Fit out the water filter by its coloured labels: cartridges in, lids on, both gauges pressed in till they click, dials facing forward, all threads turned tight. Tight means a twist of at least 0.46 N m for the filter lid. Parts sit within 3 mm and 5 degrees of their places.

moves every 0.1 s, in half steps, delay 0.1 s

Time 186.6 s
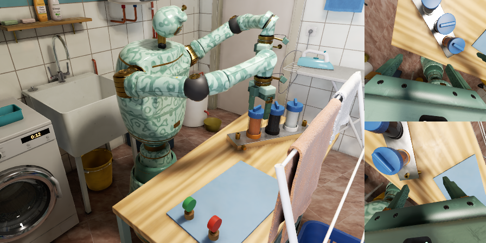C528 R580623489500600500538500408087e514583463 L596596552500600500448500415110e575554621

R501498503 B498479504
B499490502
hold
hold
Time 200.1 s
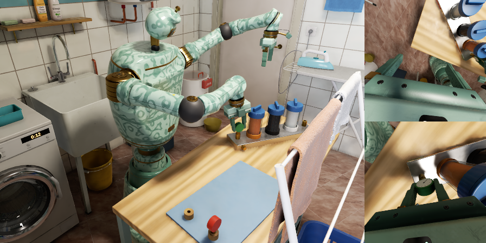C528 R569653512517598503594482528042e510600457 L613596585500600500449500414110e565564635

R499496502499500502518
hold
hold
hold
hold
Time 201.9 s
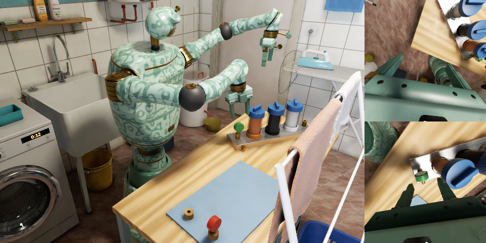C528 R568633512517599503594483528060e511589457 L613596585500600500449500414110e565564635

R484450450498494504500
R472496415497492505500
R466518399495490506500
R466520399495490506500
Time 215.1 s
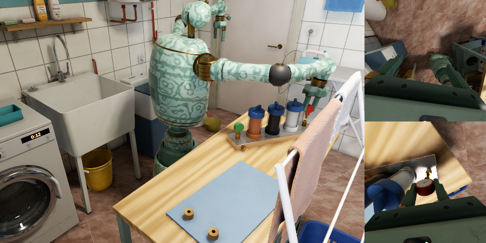C528 R658644541483598495594517530042e603587511 L572596742500600500535500406110e502564736

R496518500
R498514499498498499500
R498512499
R497514501
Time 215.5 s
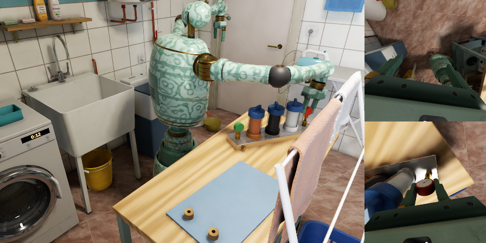C528 R658648541484598493594517531042e603589511 L572596742500600500535500406110e502564736

R500520500
R500522500
R498514499
hold
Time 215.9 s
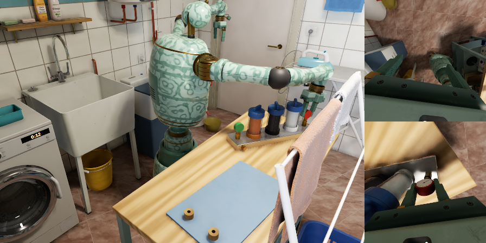C528 R658652541484598493593517531042e603591511 L572596742500600500535500406110e502564736

hold
hold
R498506499
R498514499
R498520499
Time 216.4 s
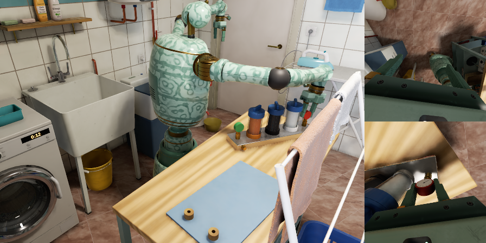C528 R658653541484599493593517531042e603591511 L571596742500600500535500406110e502564736

R498526499
R496532498
R496536500
R496538500
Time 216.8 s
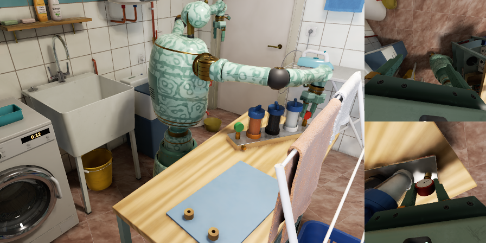C528 R658653541485599493594517531042e603592511 L571596742500600500535500406110e502564736

hold
hold
R496528500
R496518500
R497508501
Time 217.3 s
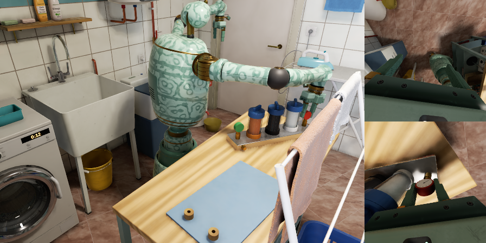C528 R658653541485599492594517531042e603592512 L571597742500600500535500406110e502564736

R497500501
R497496501501502503490
R499494502
hold
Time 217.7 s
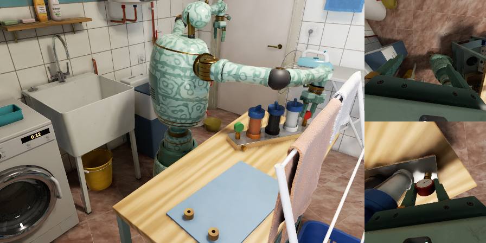C528 R658653541485599492594517531042e603592511 L571596742500600500535500406110e502564736

hold
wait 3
R497494501501500503518
hold
hold
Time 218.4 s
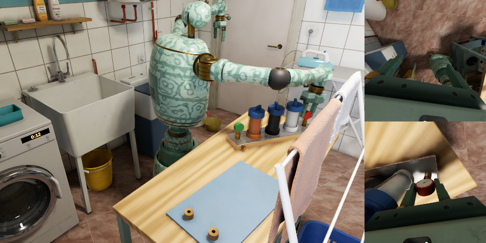C528 R658653541485599493594517531045e603591511 L572596742500600500535500406110e502564736

hold
hold
hold
hold
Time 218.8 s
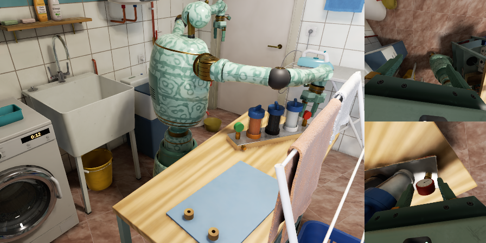C528 R658653541483598493593518531060e603591511 L572596742500600500535500406110e502564736

R504474502
R509446504
R511420505
R509406504498500499503
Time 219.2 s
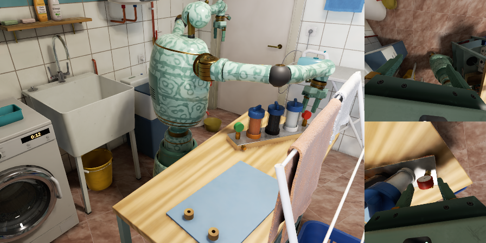C528 R659645542483598493593518531060e603588512 L572596742500600500535500406110e502564736

R504398502
R492400503501500498529
R465418508503500493500
R440436513507500486518
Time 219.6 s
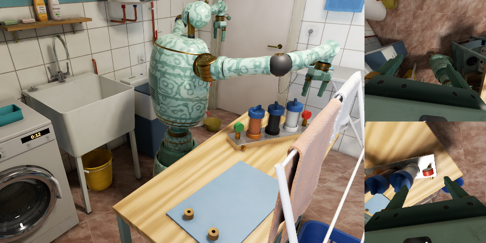C528 R659623543485599494594516531092e603578514 L572596742500600500535500406110e502564736

R438458513507500486500
R450474512505500489500
R474488508
R490498502
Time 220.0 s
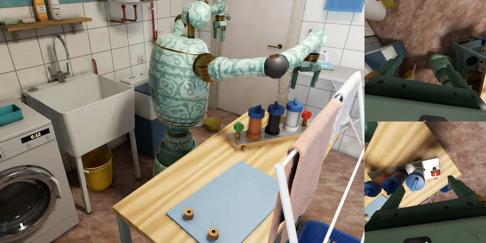C528 R648615545495600497595506532110e595576503 L571596742500600500535500406110e502564736

R497502501
hold
hold
hold
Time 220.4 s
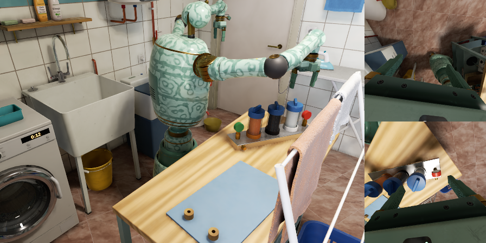C528 R647615546495600498595505532110e595576502 L572596742500600500535500406110e502564736

hold
R500500500
hold
hold
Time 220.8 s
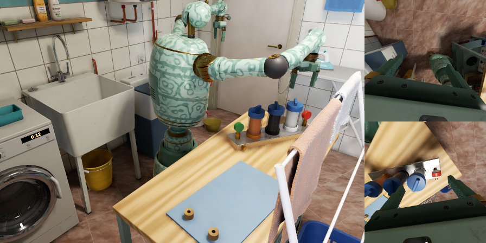C528 R647615546495600498595506532110e595576502 L571596742500600500535500406110e502564736

hold
hold
hold
hold
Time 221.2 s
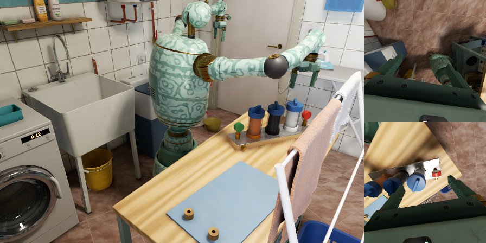C528 R647615546495600498595506532110e595576503 L571596742500600500535500406110e502564736

done
